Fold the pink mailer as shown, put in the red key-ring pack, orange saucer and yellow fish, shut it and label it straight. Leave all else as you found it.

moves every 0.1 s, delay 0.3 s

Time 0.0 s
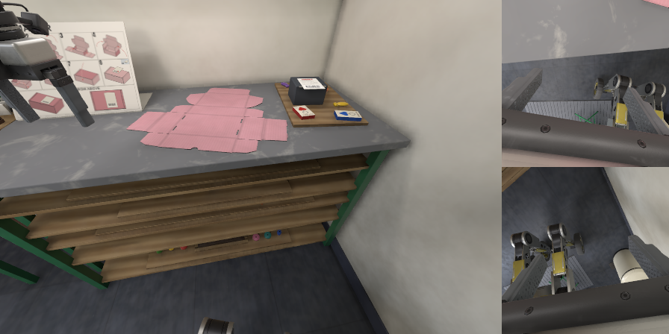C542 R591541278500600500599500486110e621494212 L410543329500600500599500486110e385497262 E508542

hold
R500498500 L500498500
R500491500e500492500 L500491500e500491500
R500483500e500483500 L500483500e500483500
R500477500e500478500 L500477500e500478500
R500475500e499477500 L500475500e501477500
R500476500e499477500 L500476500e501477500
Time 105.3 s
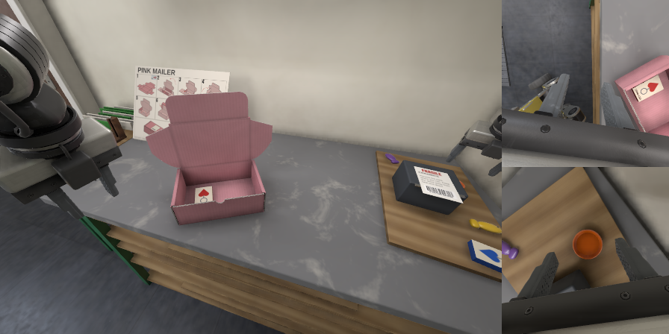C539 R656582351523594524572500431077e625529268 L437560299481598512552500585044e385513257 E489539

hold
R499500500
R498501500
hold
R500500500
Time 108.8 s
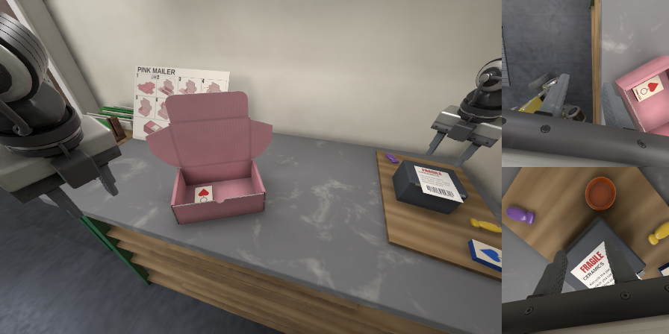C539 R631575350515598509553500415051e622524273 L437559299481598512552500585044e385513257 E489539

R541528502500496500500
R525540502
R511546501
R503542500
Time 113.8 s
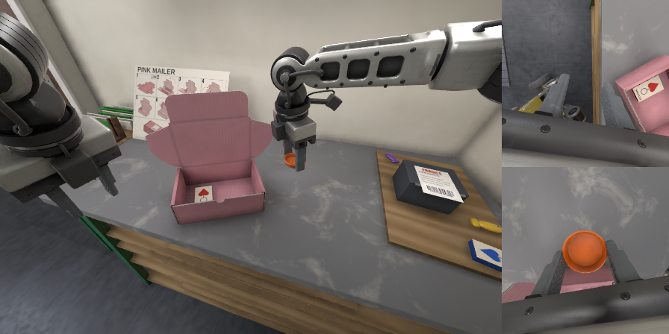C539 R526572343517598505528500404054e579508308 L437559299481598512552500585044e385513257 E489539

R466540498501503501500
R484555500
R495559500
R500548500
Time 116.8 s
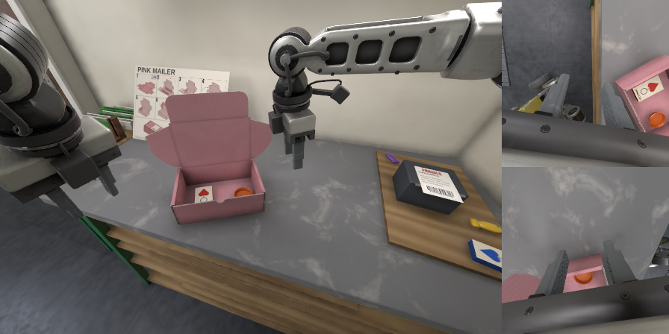C539 R530565336516599503515501401048e586505303 L437559299482598512552500585044e385513257 E489539

R560506490500504499500
R559506490499506499500e535519463
R557506490499508500500e529520464
R554506491500509500500
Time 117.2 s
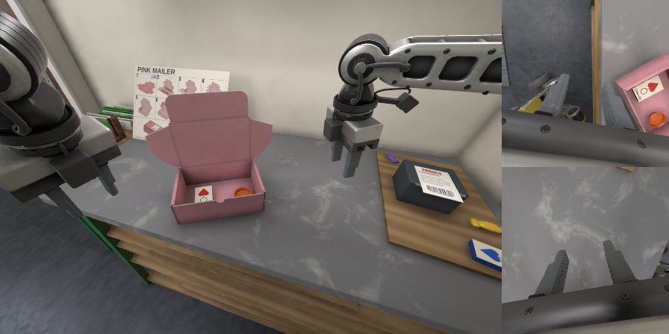C539 R557567331516599502511501401048e608512290 L437559299482598512552500585044e385513257 E489539

R553507491500510499500
R553507491500511499500
R552506491500511499500
R552506491500511499500
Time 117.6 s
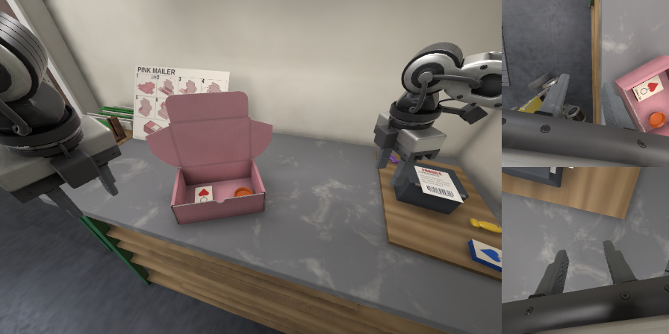C539 R581570327516599500500500400048e622521274 L437559299482598512552500585044e385513257 E489539

R552506491500511499500
R552506491500511499500
R551506491500511500500
R551506491499511500500e501513487
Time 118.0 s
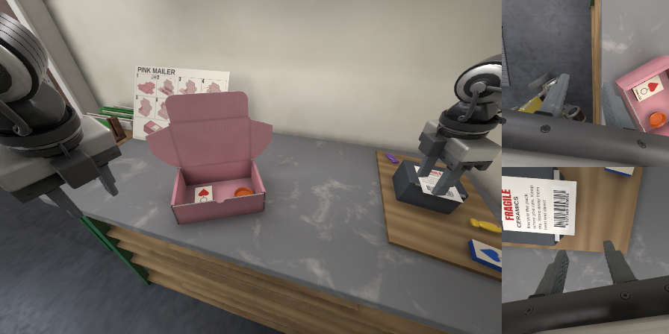C539 R601572323516599498486500401048e627531261 L437559299482598512552500585044e385513257 E489539

R552509491500511499500
R551515492500511499500
R540515493500509499500
R519508497
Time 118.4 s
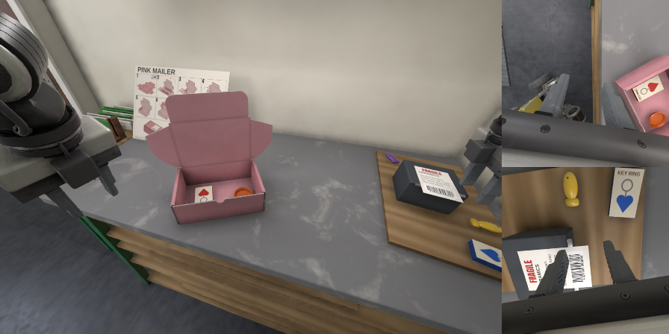C539 R624575319516599495470500405048e629538253 L437559299482598512552500585044e385513257 E489539

hold
hold
hold
R500500500
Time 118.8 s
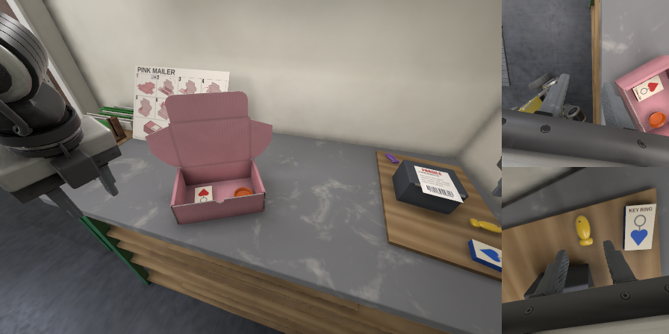C539 R642580316515599492456500410048e629540250 L437559299481598512552500585044e385513257 E489539

R501503500
R505518498
R510533496
R510537495
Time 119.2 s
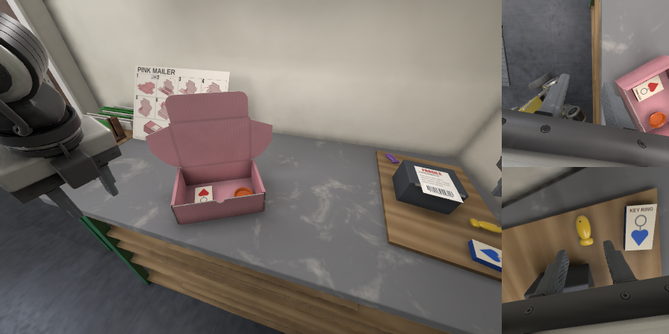C539 R643580316516598493457500410048e629540250 L437559299481598512552500585044e385513257 E489539

R507532497
R503525498
R501518499
R500510500
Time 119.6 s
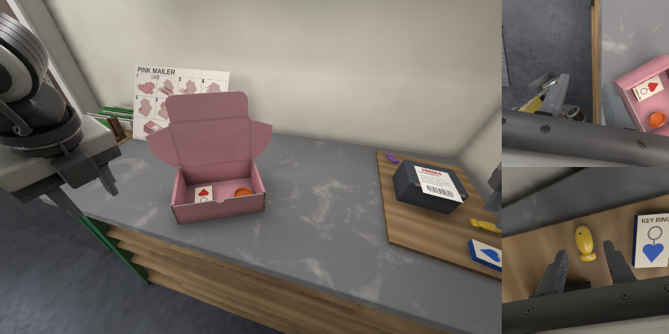C539 R646593315516598492457500410048e629541247 L437559299481598512552500585044e385513257 E489539

R500503501500500500473
hold
hold
hold
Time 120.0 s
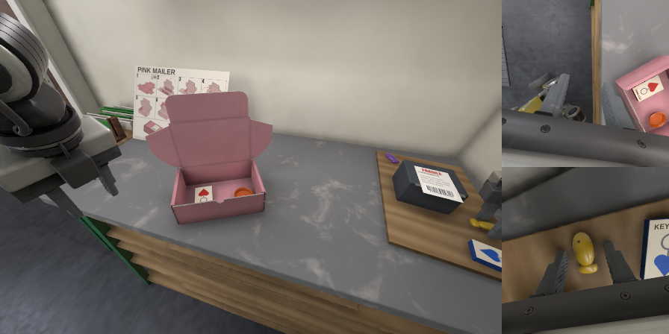C539 R647600314516598492457500410048e629541247 L437559299481598512552500585044e385513257 E489539

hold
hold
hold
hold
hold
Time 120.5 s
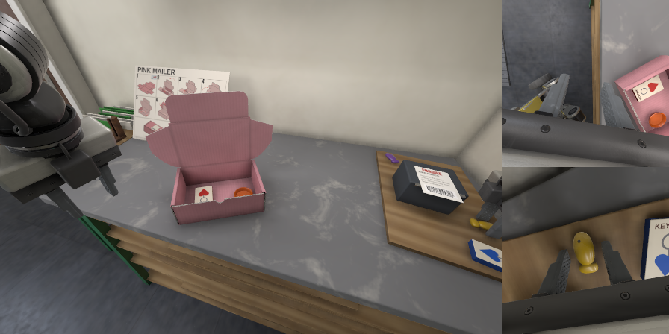C539 R647600315516598492457500410043e629541247 L437559299481598512552500585044e385513257 E489539

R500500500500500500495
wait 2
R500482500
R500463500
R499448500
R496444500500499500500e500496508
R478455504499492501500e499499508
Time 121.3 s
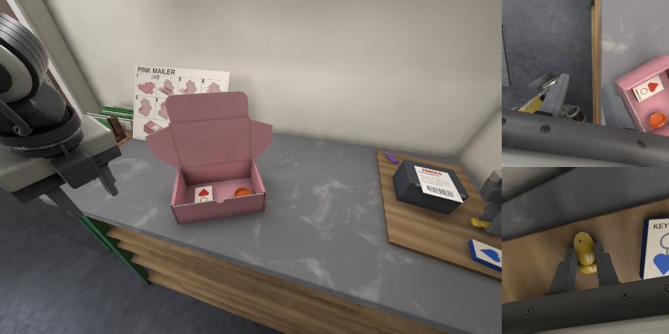C539 R647599314516598492457500410024e629541247 L437559299481598512552500585044e385513257 E489539

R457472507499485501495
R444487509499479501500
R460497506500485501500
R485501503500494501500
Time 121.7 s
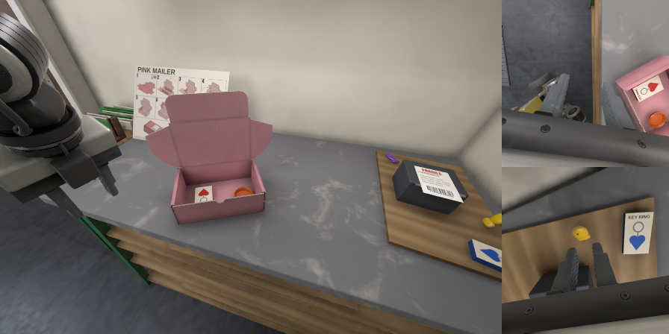C539 R645577315515599493458501409021e629540249 L437559299481598512552500585044e385513257 E489539

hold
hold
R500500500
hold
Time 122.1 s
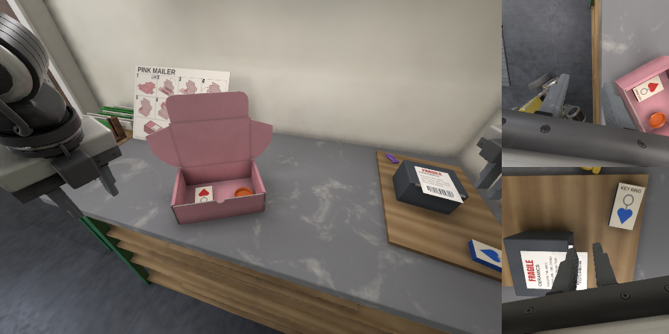C539 R627572318516599497480500402021e629538251 L437559299481598512552500585044e385513257 E489539

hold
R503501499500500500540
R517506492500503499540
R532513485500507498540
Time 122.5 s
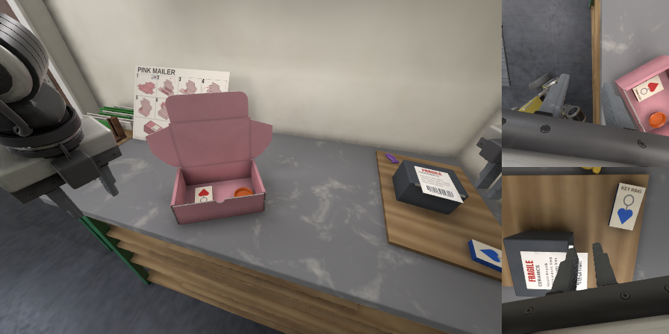C539 R627572318515599496481499402021e629538251 L437559299481598512552500585044e385513257 E489539

R538517481499508497515
R537519482499507497500
R534521483500507498500
R532522484500507498500
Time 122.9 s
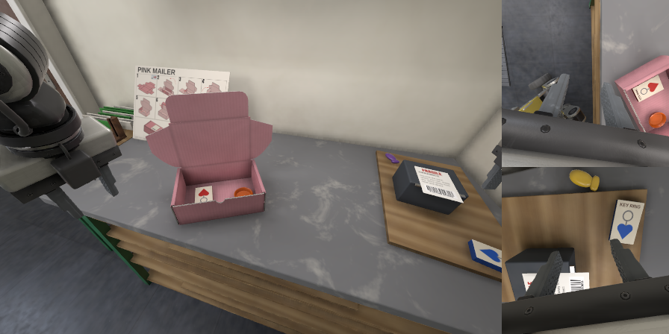C539 R636576314517598495474500403071e629540248 L437559299481598512552500585044e385513257 E489539

R531523485499506497500
R528522487499506498500
R518514491500504499500
R506505497
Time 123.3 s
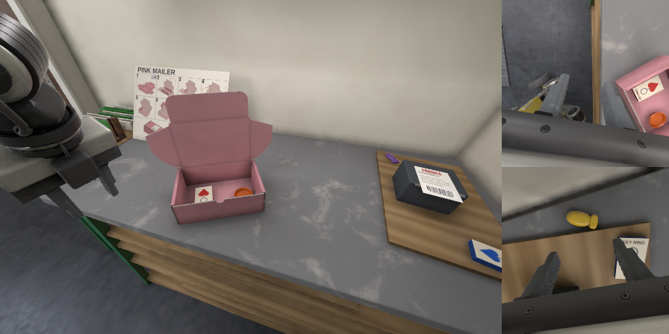C539 R651585306519598492464500407071e629543241 L437559299481598512552500585044e385513257 E489539

hold
hold
hold
hold
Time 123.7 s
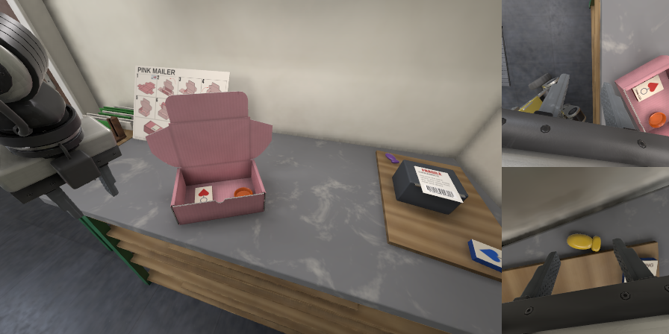C539 R657590303520598491460500408071e629544238 L437559299481598512552500585044e385513257 E489539

R502513500500503499500
R504526499500506499500
R504526499499505500500
R503519500500502500500
R502514500
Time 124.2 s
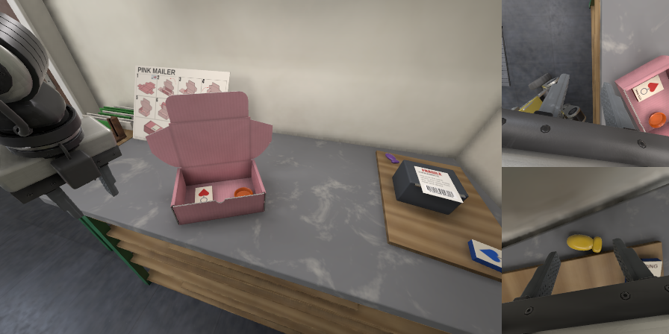C539 R658594303521597490457500410071e629544239 L437559299481598512552500585044e385513257 E489539

R501512499
R501507499500501500500
R500502500500501500480
R500499500500500500500
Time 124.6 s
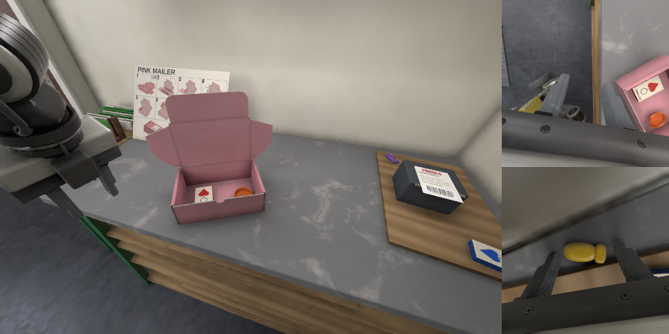C539 R659602303521597489455500411071e629543239 L437559299481598512552500585044e385513257 E489539

hold
R500500500
hold
R500500500500500500495
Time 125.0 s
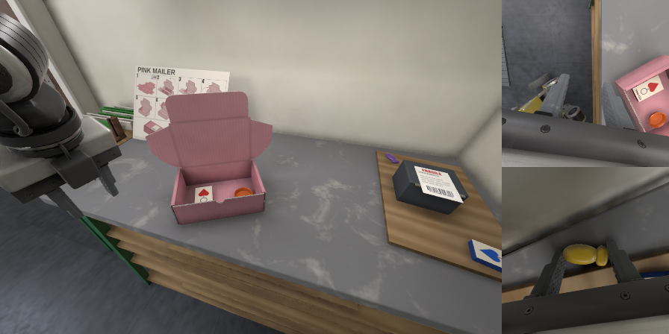C539 R659603303521597489454500411055e629543239 L437559299481598512552500585044e385513257 E489539

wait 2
R500489500e499505498
R498477500
R492466500
R484460500
R472459501500498500500
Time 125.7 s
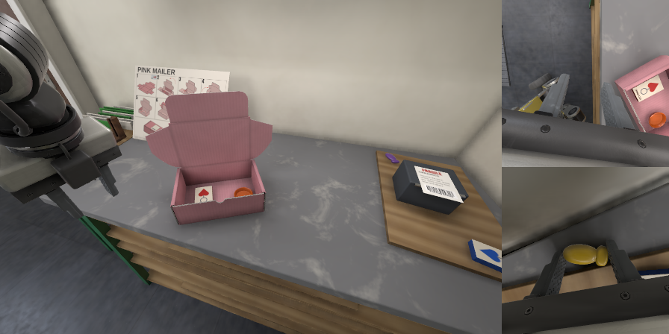C539 R659600303521597490454500411055e629544239 L437559299481598512552500585044e385513257 E489539

R460463504500496500500
R450470507499495500500
R444477510499494500500
R441482512499493501500e501493518
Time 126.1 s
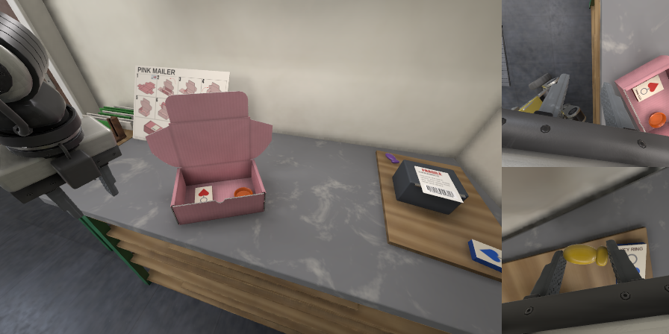C539 R650583303521597490456501410055e629543238 L437559299481598512552500585044e385513257 E489539

R440485515500492501500e500491525
R439490519500492501500e499486531
R439494522500492501500
R440498524500492501500
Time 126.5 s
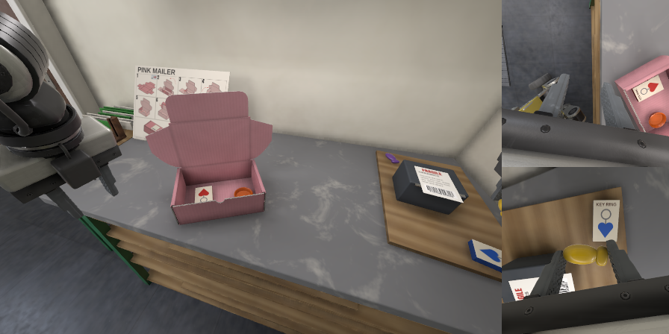C539 R629574307522597491463500407055e630540243 L437559299481598512552500585044e385513257 E489539

R441500525500492501500
R441501527500492501500
R440501527500492500500
R440501527500492500500e471477551
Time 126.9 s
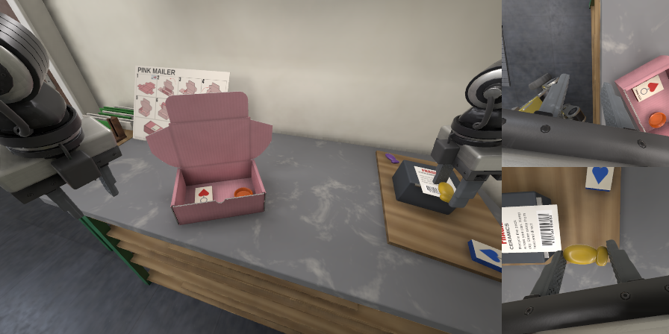C539 R604571316523597494475500403055e628533259 L437560299481598512552500585044e385513257 E489539

R441501527500492501500e467478547
R442501527500492501500
R441501526500492501500
R441500526501492501500
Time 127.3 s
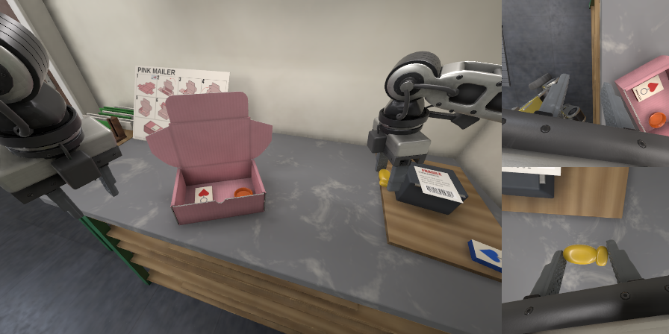C539 R575571328524597497488500401055e618523280 L437560299481598512552500585044e385513257 E489539

R441501526501492501500
R440501523500492500500
R439502518500493500500e446494526
R438503511501493501500
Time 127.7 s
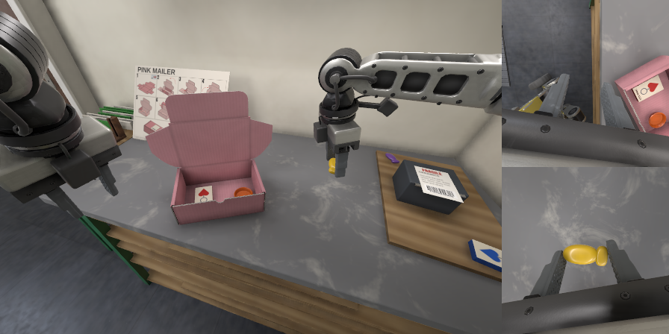C539 R553571338524597499498500400055e601516298 L437559299481598512552500585044e385513257 E489539

R438504504501494501500
R437505497501495500500
R437506492500496500500
R438506490500496500500
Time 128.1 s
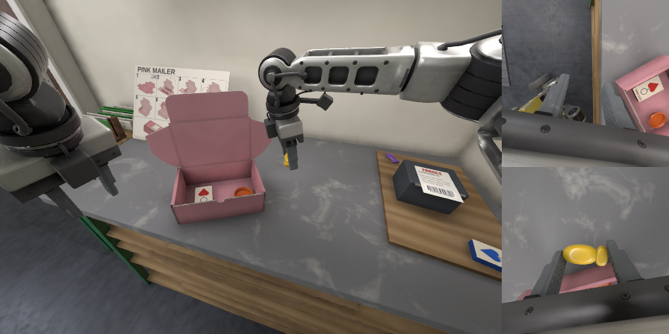C539 R524572345523597502510500401055e578514310 L437559299481598512552500585044e385513257 E489539

R440509490500497501500
R448521492501497501500
R460536494
R478550499500498500500
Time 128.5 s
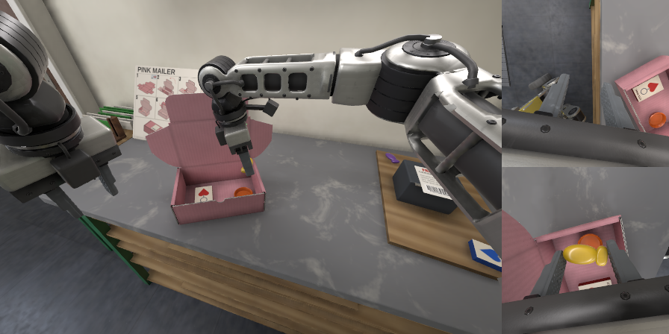C539 R497575342524597503516499401055e554516314 L437559299481598512552500585044e385513257 E489539

R493556502
R500545502
R501526500
R500511500
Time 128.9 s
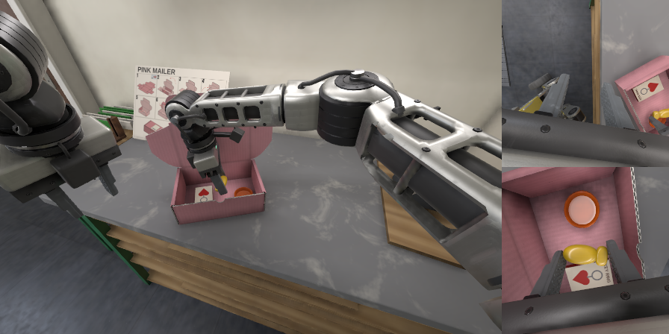C539 R482592340523597504519499402055e537525313 L437559299481598512552500585044e386513257 E489539

hold
hold
hold
hold
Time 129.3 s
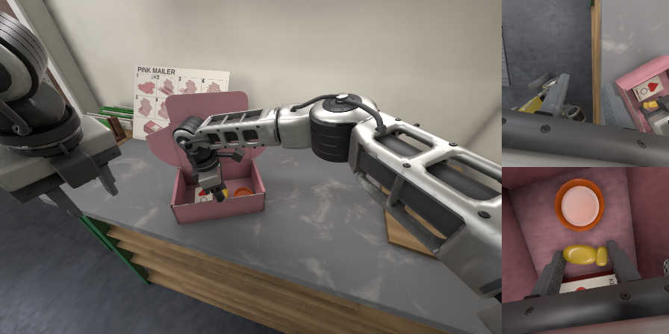C539 R482602340523597504520500402055e535532313 L437559299481598512552500585044e385513257 E489539

R501499500500500500511
hold
R500500500
hold
R500498500
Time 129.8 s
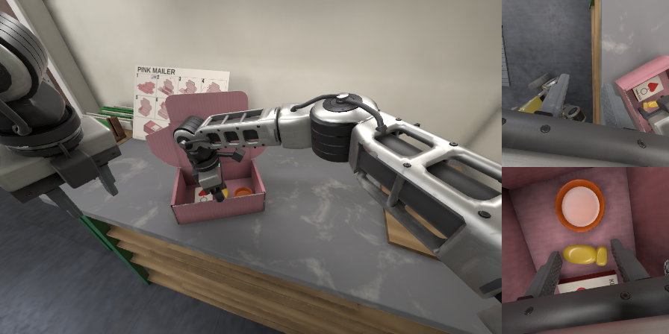C539 R482602340523597504520500402066e535532313 L437559299481598512552500585044e385513257 E489539

R500486500
R500470500
R501455500
R505446500500500502478
R517448501499501506500e530469502
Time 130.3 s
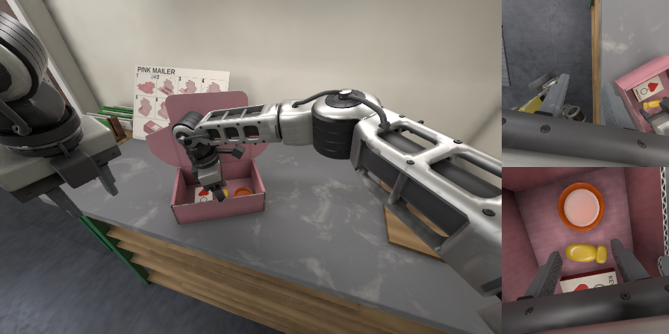C539 R482598340523597504520500402066e536531313 L437559299481598512552500585044e385513257 E489539

R531454502498501509500 L501499504500498498500
R540460503497500512500 L502492525499489490500
R543463502496500513500 L504483547497478482500
R544465502496500514500 L505479559497473478500
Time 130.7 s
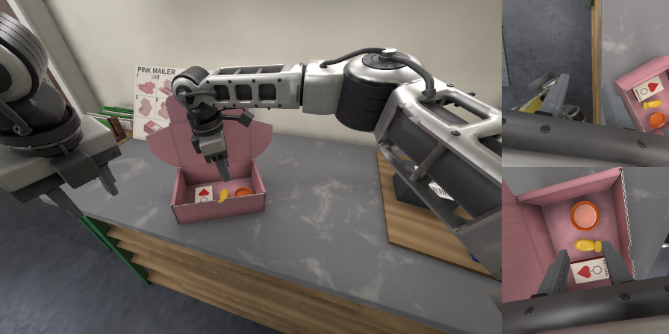C539 R487576341517598504519500402044e543519314 L437559300482598512552499585044e386513257 E489539

R545465503496500514500 L504480560497473477500
R544465505496500514500 L502484561497474478500
R540467510496500514500 L499490562496476480500
R525478522497500513500 L497498557496480483500
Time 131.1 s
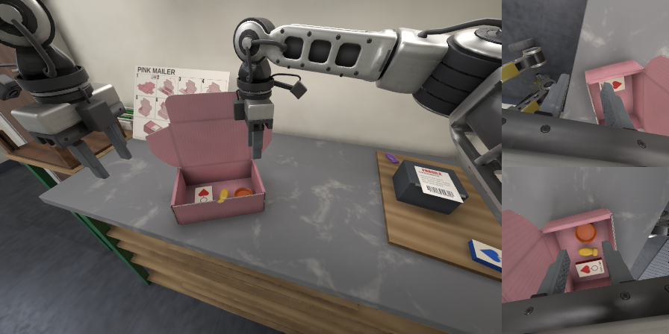C539 R506560342497600499519500402044e569514312 L439552319505600506522493597044e389514262 E489539

R508490533497500512500 L495504549496485487500
R496499539497500510500 L494506540497488490500
R490504542498501509500 L497504523
R485507543498501508500 L500501507500498499500
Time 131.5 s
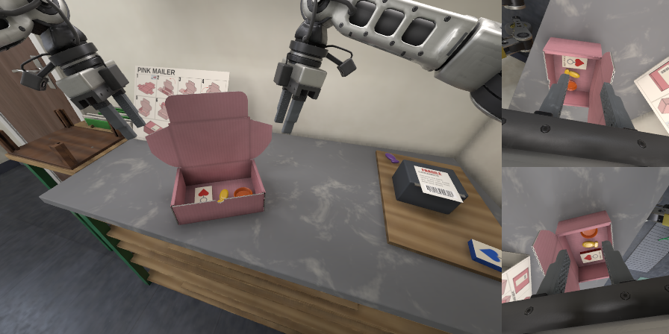C539 R519549349477597494519499402044e586514307 L438549344531595505488499599044e398516274 E489539

R487506531499500505500
hold
L500500500
R500500500
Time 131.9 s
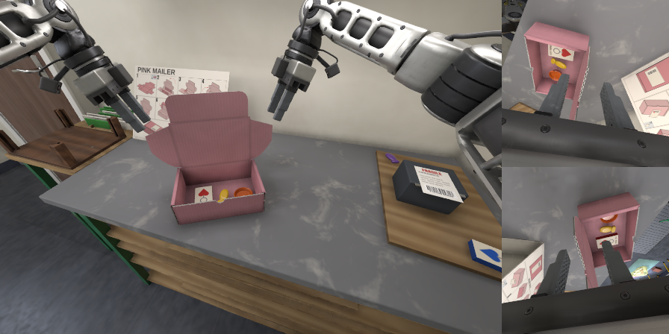C539 R515550366464593490519497402044e574517312 L437550352537593505480503598044e406518280 E489539

hold
R499501501500500500494 L500500500500500500494
R496508499 L503508500
R492519498500501500495 L508520501500500500496
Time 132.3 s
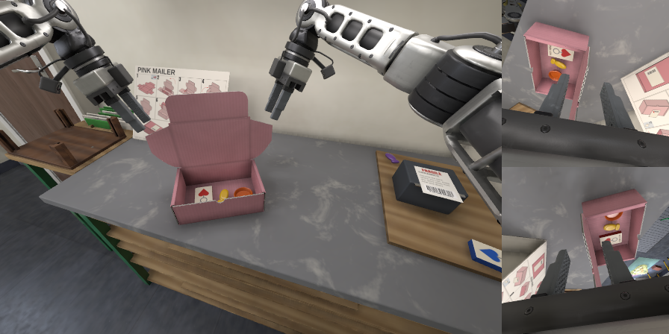C539 R515550368463593491519498402044e571518313 L437551352537593505480502598044e406518280 E489539

R490527498 L510528502e498511502
R489529497499501500494 L511528502499500499494e499508500
R492520498 L508519501e500507501
R497508499500501500494 L503508501500500500494
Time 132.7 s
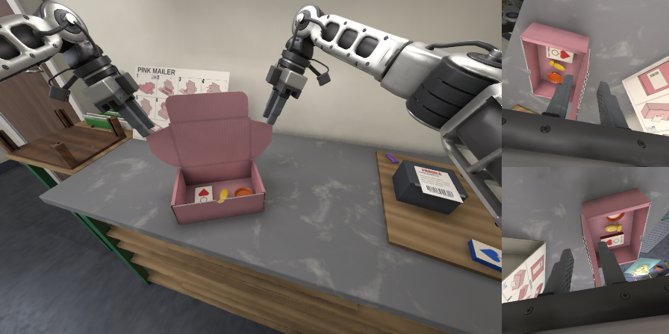C539 R512556367463593491519498402034e571520313 L439556352537593505480502598034e406520280 E489539

hold
R500499500500500500494 L500500500500500500494
R500500500 L500500500
R500500500500500500494 L500500500500500500494
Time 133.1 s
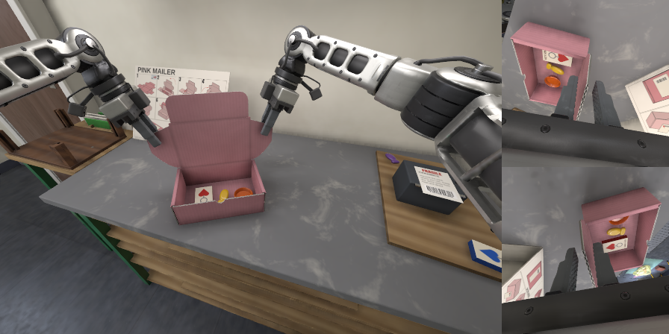C539 R510563366463593491517497402022e571524314 L441563353537593505480503598022e406523281 E489539

hold
R500500500500500500497 L500500500500500500497
hold
R500500500500500500497 L500500500500500500497
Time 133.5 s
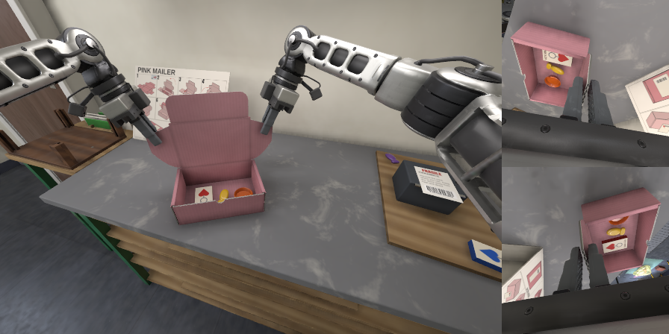C539 R510563366463593491517497402010e571524314 L442563353537593505480503598009e406523281 E489539

hold
hold
R500500498500508500500 L501500497500492500504
R500500494500518499500 L502500494500481501500
